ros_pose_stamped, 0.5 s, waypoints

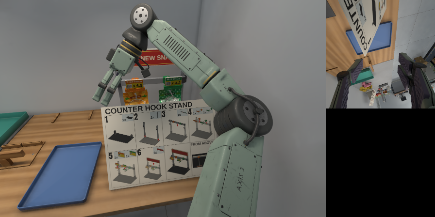R 631 253 1125, -35 48 -80, -94 -20 29, 70. Base. Head 9 33. Camera 244 13 1350, 83 12 -55, 15 -99 0
pose: {position: {x: 0.6315, y: 0.2526, z: 1.1247}, orientation: {x: -0.712, y: 0.628, z: 0.307, w: 0.069}}
gripper: {position: 0.0701}
base: {forward: 0.0000, left: 0.0000, turn_left: 0.000}
head: {pan: 0.150, tilt: 0.581}

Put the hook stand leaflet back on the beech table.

pose: {position: {x: 0.5750, y: 0.3060, z: 1.1418}, orientation: {x: -0.696, y: 0.671, z: 0.228, w: 0.121}}
base: {forward: 0.0000, left: 0.0002, turn_left: 0.000}
head: {pan: 0.152, tilt: 0.580}
